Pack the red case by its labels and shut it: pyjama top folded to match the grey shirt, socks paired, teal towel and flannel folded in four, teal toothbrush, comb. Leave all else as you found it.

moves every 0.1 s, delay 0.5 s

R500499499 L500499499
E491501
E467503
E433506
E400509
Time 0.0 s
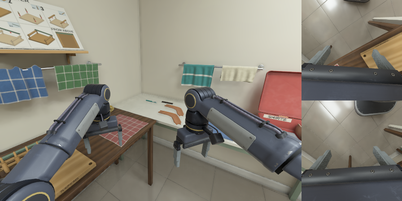C521 R537589338500600499407500463110e571547269 L455591354500600500407500463110e444559281 E479520

E378512
E372512
E381512
E405509
E439506
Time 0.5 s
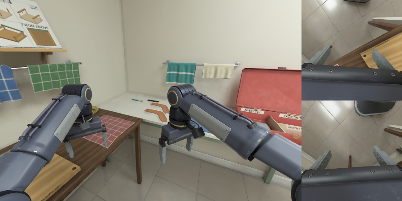C522 R519589342500600499414500448110e563546280 L434590345500600500414500449110e436558271 E469521

hold
hold
hold
hold
hold
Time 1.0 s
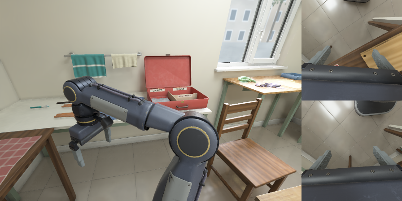C525 R449588331500600499460500408110e521545306 L378589284500600500460500408110e423557226 E434525

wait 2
B501499495
B504498487
B506496477
R500500499 L500500499 B509494467
B511492456
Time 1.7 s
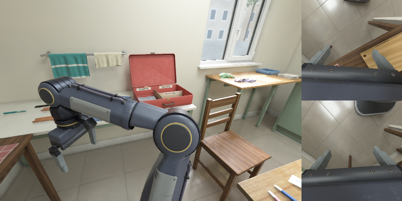C525 R442588327500600499466500406110e516545307 L375589276500600500466500406110e423557220 E430525

B513490448
B515489440
B517488434
B519486428
B519485425
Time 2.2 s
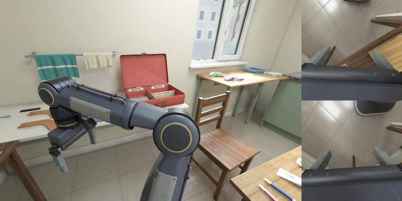C525 R442588327500600499466500406110e515545307 L375589276500600500466500406110e423557219 E430525

B520485421
B520485419
B521485418
B520485422
B519485425
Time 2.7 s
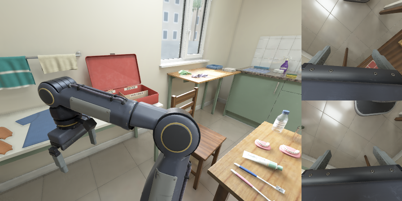C525 R442588327500600499466500406110e514545307 L375589276500600500466500406110e424557217 E430525

B518486428
B517487431
B516489439
B514491448
B512492455
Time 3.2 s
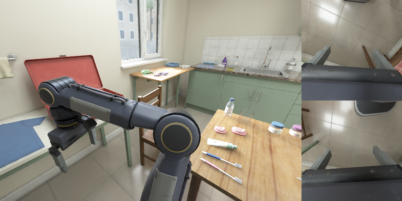C525 R442588327500600499466500406110e515545307 L375589276500600500466500406110e424557217 E430525

B509493464
B506495474
B504497485
B503499494
B506500500
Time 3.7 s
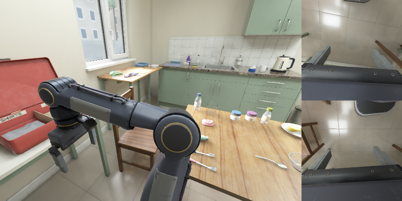C525 R442588327500600499466500406110e515545307 L375589276500600500466500406110e424557218 E430525

B515499500
B525497500
B535495500
B543495500
B550494500
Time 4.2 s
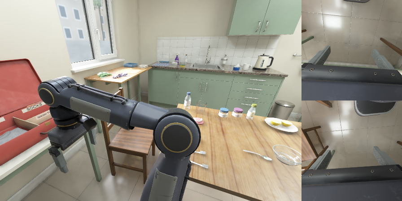C525 R442588327500600499466500406110e516545307 L375589275500600500466500406110e423557220 E430525

B555493500
B562493499
B565493499
B567492499
B569491499
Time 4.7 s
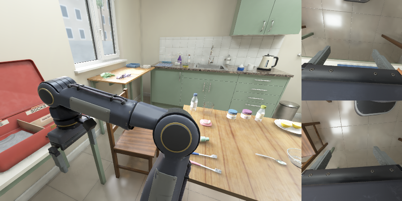C525 R442588327500600499466500406110e518545306 L375589276500600500466500406110e425557219 E430525

B568492500
B567492500
B565492499
B557493499
B552494500
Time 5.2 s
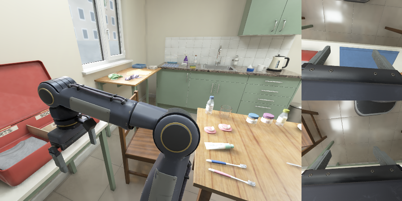C525 R442588327500600499466500406110e519545306 L375589276500600500466500406110e426557219 E430525

B547495500
B539495499
B530496499
B520498500
B509499500
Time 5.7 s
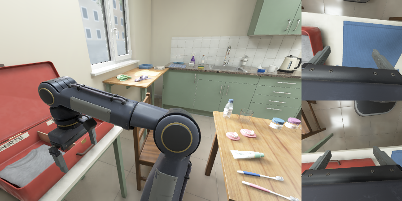C525 R442588327500600499466500406110e518545306 L375589276500600500466500406110e426557219 E430525

hold
hold
hold
hold
hold
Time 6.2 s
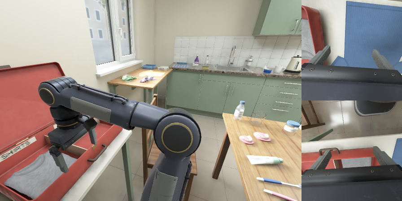C525 R442588327501600499466500406110e517545307 L375589275500600500466500406110e424557219 E430525

hold
hold
hold
L501500499
R501500499e500495500 Le500494498
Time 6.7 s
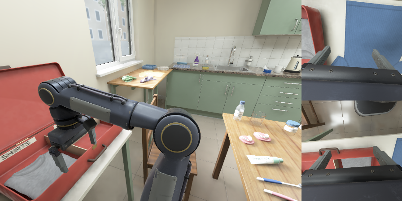C525 R442588327500600499466500406110e516545307 L375589276500600500466500406110e423557220 E430525

Re501492500 Le501490497
Re501491500 Le501488496
Re501490500 Le501488496
Re501489499 Le501487496
Re501488499 Le501485496
Re501486500 Le500484496
Re501484500 Le500482496
R500500499e500483499 L500500499e500481496
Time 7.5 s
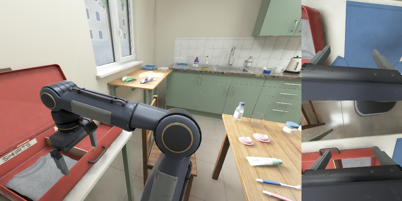C525 R442591327501600499466500406110e516545307 L375592276500600500466500406110e423557219 E430525

Re500482499 Le500481496
Re500481500 Le500479496
Re500480500 Le500479497
Re499479500 L501500499e499479498
Re498478500 Le499479498
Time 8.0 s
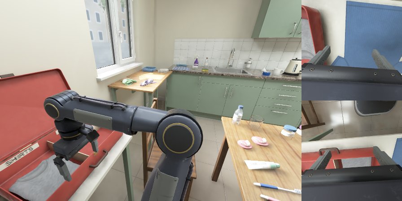C525 R442598327501600499466500406110e517546307 L375599276500600500466500406110e424556217 E430525

Re498479500 Le499479499
Re497479500 Le499480499
Re496479501 Le498481500
Re496479501 Le498481500
Re495478501 Le497481501
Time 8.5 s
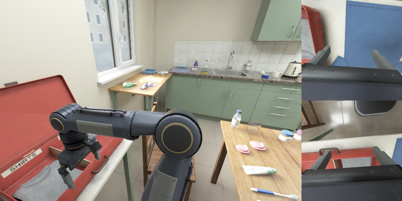C525 R442609327500600499466500406110e517546307 L375610276500600500466500406110e424555215 E430525

Re495479501 Le497481501
Re494478501 Le497481501
Re493479502 Le497482502
Re492479502 Le497482502
Re492478502 Le497482503
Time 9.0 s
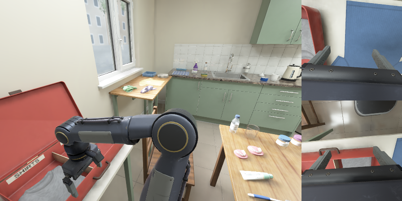C525 R442620327501600499466500406110e515546307 L375621276500600500466500406110e423555214 E430525

Re491478502 Le496483503
Re490479503 Le496483503
Re490479503 Le496484504
Re489479503 Le496483504
Re488479504 Le496484504
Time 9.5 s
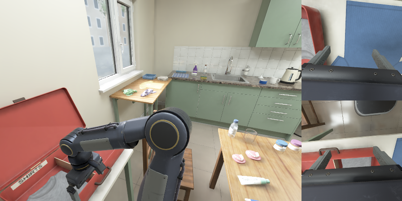C525 R442632327501600499466500406110e512545308 L375633276500600500466500406110e422557215 E430525

Re488480504 L501499498e496485504
Re488481504 Le496486504
R500498498e489484503 Le496489504
Re491487503 Le497491503
Re493490503 L500498499e497492503
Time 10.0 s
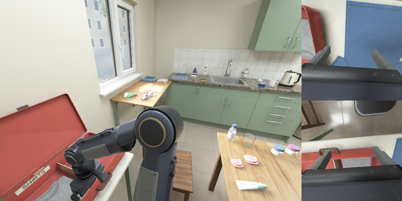C525 R442643327501600499466500406110e507545309 L375644276500600500466500406110e420559217 E430525

Re493491502 Le498494502
Re494493502 Le498495502
R501498499
Re497496501 Le499497501
hold
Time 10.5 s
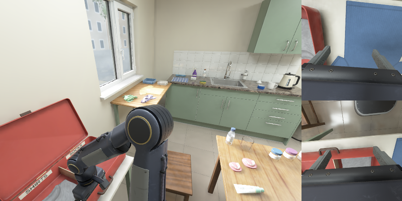C525 R442652327501600499466500406110e501545311 L375653276500600500466500406110e418560219 E430525

hold
hold
hold
E503501
E518506
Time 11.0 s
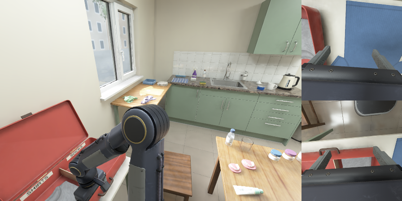C525 R442655327500600499466500406110e499545312 L375656275500600500466500406110e417561220 E430525

E545516
L501499499 E578528
E610539
E634548
E649553
E650554
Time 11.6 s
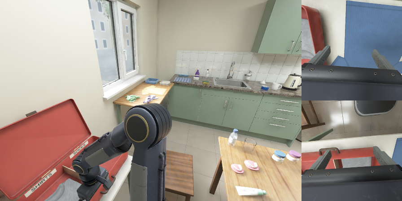C526 R446655329500600499463500407110e502544312 L377656280500600500463500407110e417561223 E432526

E641550
E619542
E588531
E552519
hold
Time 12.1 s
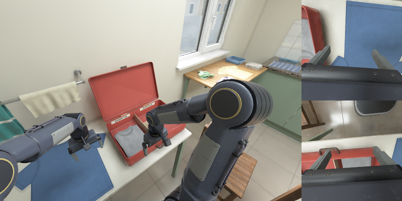C539 R517650344500600499415500447110e551539297 L432651345500600500415500447110e431556275 E468539

hold
hold
hold
hold
hold
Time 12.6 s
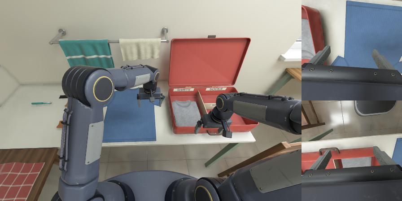C550 R573646323500600499400500497110e579535264 L501647366500600500400500497110e464552307 E499550

B501500500
B509503501
B523508502
B538513503
B546516504
B546516504
B537513504
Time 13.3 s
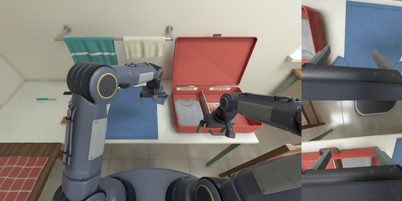C550 R575646322500600499400500499110e580535263 L503647367500600500400500499110e466552308 E500550

B523508503
hold
hold
hold
hold
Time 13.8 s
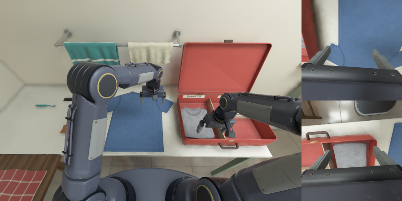C551 R575646321500600499400500499110e581535260 L503647366500600500400500499110e467552305 E500550

hold
hold
hold
R493499498500497500500 L499499499501503499500
R487499498500493500495 L499500500501507499495
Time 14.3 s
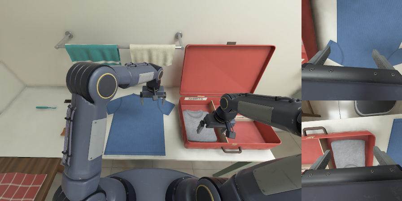C550 R575646322500600500400500499110e580535263 L503646367500600500400500499110e465551308 E500550

R483500498500491500500 L499500500501509499500
R481500497500491500492 L500500499501510498492
R480500497500490500500 L501500499502511498500
R479499497501489500493 L501501500502512498497
R479500497500488500500 L502502501501512498500
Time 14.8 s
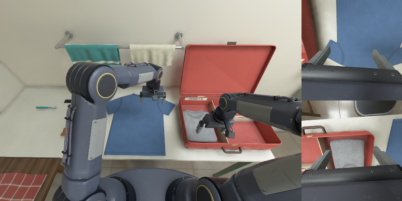C550 R573646322500600499400500496110e580535263 L503647367501600501400501502110e465552308 E500550

R478501497500487500495 L502503501501513498496
R477501498500486500500 L503504502502514498500
R476501497500486500496 L504504502502515498496
R476502497500485500500 L504505503502516498500
R477502497500485500495 L505506503502516497495
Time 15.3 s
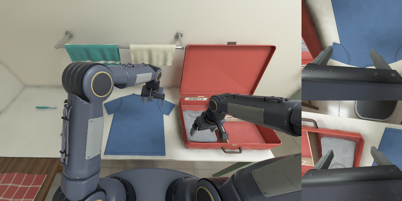C550 R563646320500600500403500477098e579535264 L504648367504600503403503522099e463551308 E500550

R476503497500484501500 L506508504503517497500
R476504497501483501495 L507509504503517497495
R478504497501484500500 L508509505502517497500
R478504497500483500495 L509510505502517497496
R479505498500483500500 L509511506502518497500
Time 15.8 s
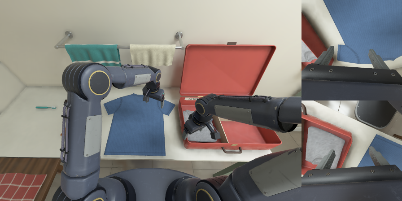C550 R551647319501600499412500452084e577535268 L506650369508600504413505548086e460554311 E500550

R480505498500483500495 L510511507503518497495
R481506497500483500500 L510512507503518497500
R483506498500483500495 L511513507503517497496
R484507498500483500500 L511514508502517498500
R486507498500484500497 L511513508502517498495
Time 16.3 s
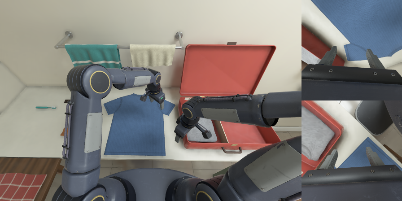C550 R539650318500600500431500428074e574535274 L511656372515599504433507574077e458559316 E500550

R487509498500485501500 L512514508502517497500
R487512499501487501500 L511514508503516497500
R489518499501489500500 L511514509503513497500
R490523498500489500500 L512515510502510497497
R491529498500490500500 L514519512502508498500
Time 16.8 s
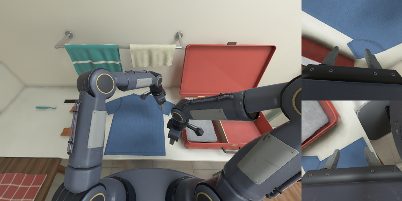C550 R530653317501600500457500410061e570537282 L517663376521598502461506592063e458567323 E500550

R492533499500491500497 L516521514502506498500
R493534499500491500500 L517522516502505498500
R494532499500492500500 L516521516502504498500
R495532499500493500500 L516521515502504498500
R495530499501493500500 L516520515502504497497
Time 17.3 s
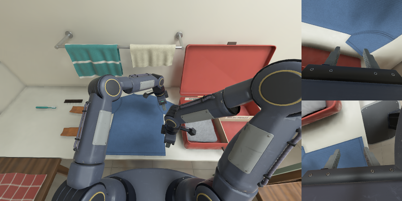C550 R524663317500600500479500402061e564540292 L523671382526597500486504599060e460579329 E500550

R496526499501494500500 L514518513501504498500
R497523498500495500500 L512516511501503499497
R499513499500497500500 L507509506501502499497
R500503499 L502502502
R499499499
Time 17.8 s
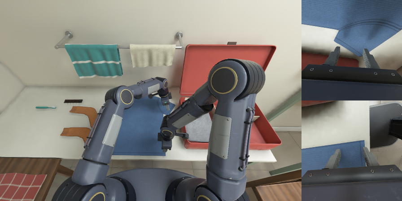C550 R521681317500600499494500400058e550549307 L532683391529596500495501600060e469596333 E500550

hold
hold
hold
hold
hold
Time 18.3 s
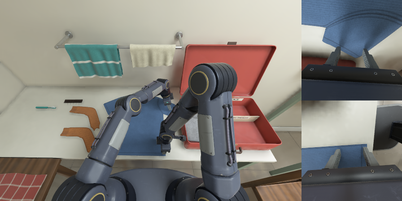C550 R520689317500600500501500400058e540555313 L536689395531595500499500600057e476609333 E500550

L499498497
hold
hold
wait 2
R499502499 L500501499
R499504499 L500503499
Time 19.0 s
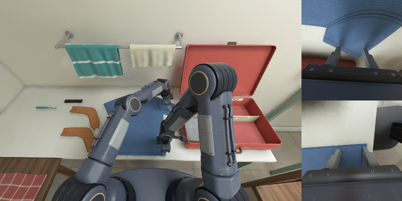C550 R520689317500600500501500400058e540555313 L536689395531595500499500600057e476609333 E500550

R500505499 L500505499
R500505499500499501500 L500505499
R500505499 L500504499
R500503499 L500501499
hold
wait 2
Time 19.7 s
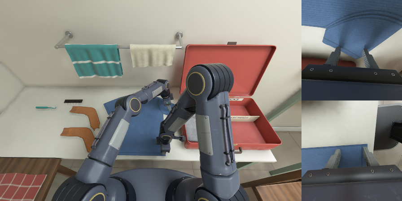C550 R520691317500600500501500400058e538556313 L536690395531595500499500600057e476610333 E500550

R500500499 L500500499
R500501499 L500501499
R500502499 L501502498
R500502499 L501503498
R500502499 L501503498
R500502499
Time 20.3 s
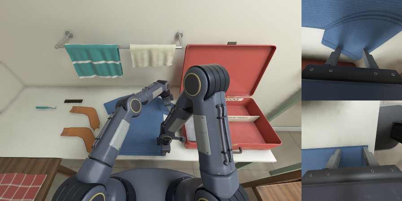C550 R520692317499600500501500400058e537557314 L536692395531595500499500600057e476611333 E500550

R500502499
L500503498
hold
L500503498500500500500
hold
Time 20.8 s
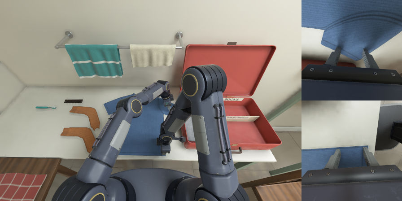C550 R520693317500600500501500400058e536558315 L537692395531595500499500600057e477612333 E500550

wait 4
R500502499500500500493 L500503498500500500494
R500501500
R500501501500500500490 L499503498500500500490
R500502502 L498503498500500500490
R500501503501500499490 L498503498500500500490
R500501503501500499490 L498503499500500500490
R500502503500500500490 L497504499500500500490
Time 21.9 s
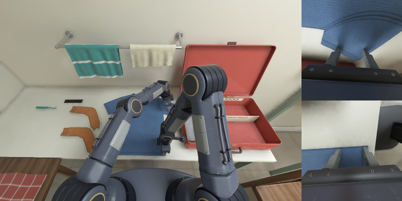C550 R520693317499600500501500400058e537558315 L537692395531595501499500600057e477612333 E500550

R500501503 L497504498500500501490
R500501503500500500492 L497504498
R500502503 L496504498
R500502503501500500494
R500501503 L496504498
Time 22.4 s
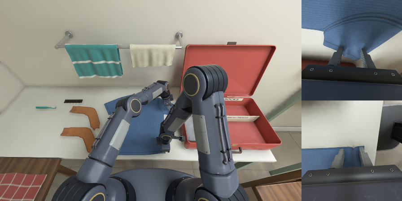C550 R520693318500600500502500400039e537558315 L536692395531595501499500600047e476611333 E500550

R500501503500500500492 L497504498500500500490
R500502503 L496503499500500500490
R500502503500501500496 L497504499500500500490
R500501503 L497504499500500501490
R500501503 L497504498500500501491
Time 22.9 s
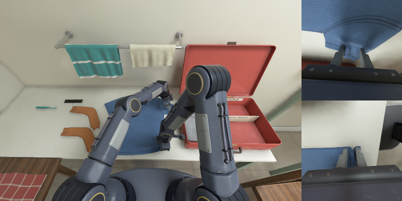C550 R520693320499600500502500400020e540559316 L535692395531595501499500600037e476611333 E500550

R500502503 L496504498500500500491
R500502502 L496504498500500500495
R500502502
hold
R500501500
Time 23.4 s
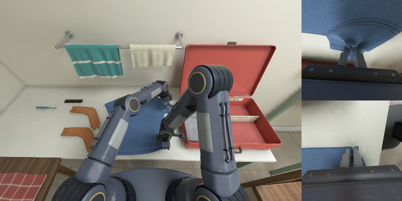C550 R520693322499600500501500400008e542559317 L535692395531595501499499600018e475610334 E500550

hold
L498503499499500501490
R500502499
hold
hold
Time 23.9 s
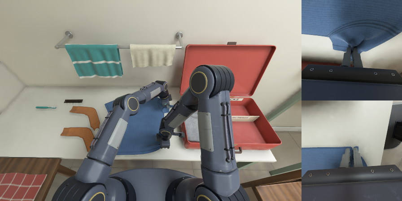C550 R520693323499600500501500400008e543560318 L534692395532595501499499600005e474609334 E500550

hold
hold
hold
hold
hold
hold
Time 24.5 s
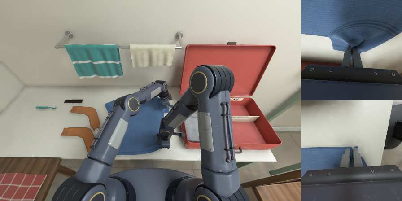C550 R520693323499600500501500400008e543559318 L534692395531595500499500600004e474610334 E500550

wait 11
R500500499
hold
hold
R500500499500500500495
hold
hold
hold
hold
hold
hold
hold
hold
R500500499500500500510
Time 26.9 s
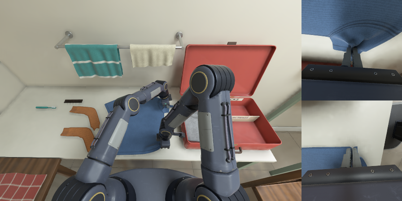C550 R520693323499600500501500400004e543559317 L534692395531595500499500600004e474610334 E500550

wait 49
R500500500500500500493
R500500500500500500493
R499500499500500500493
hold
hold
hold
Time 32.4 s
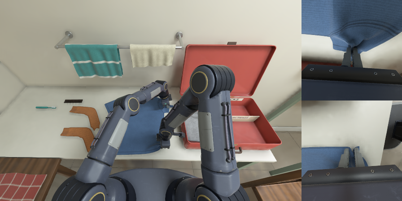C550 R520693323499600500501500400014e543559317 L534692395531595500499500600004e474610334 E500550

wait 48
R499498500501500498500 L498497498502500500500
R499495500501500496500 L496489498504499499500
R498492499501500495500 L494482499506498498500
R496490499500500495500 L493480499506498498500
R495489499500500494500 L492479499507498498500
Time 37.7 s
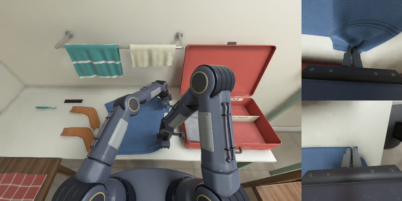C550 R520693323499600499501499400004e543559318 L534692395531595500499500600004e474610334 E500550

R495489500500500494500 L490477499507498498500
R493488499501500494500 L485476499506498498500
R490487498500500493500 L480476499505498498500
R487487498500500493500 L475477499504499498500
R485488499500500492500 L470477499504499497500
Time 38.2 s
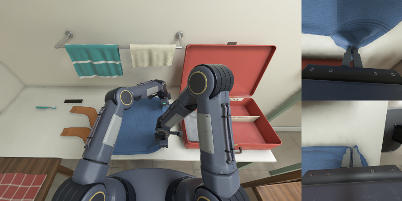C550 R519689323507600500501500400004e541557315 L531685395533594510496491600004e468598334 E500550

R483489499500500492500 L466479499503499497500
R481490498500500492500 L463483499502499497500
R481493498500500492500 L461487499501499497500
R481495498500500493500 L462490499501499497500
R488497499500500496500 L476495500
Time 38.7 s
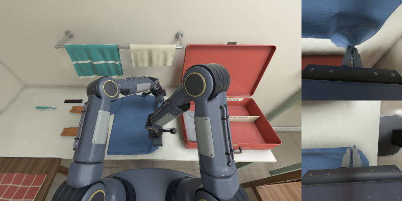C550 R514683323519598501501501400004e536555312 L521673395536591520492481598004e457583331 E500550

L492498500
hold
R501499499
R500499499
L501499499501500500500
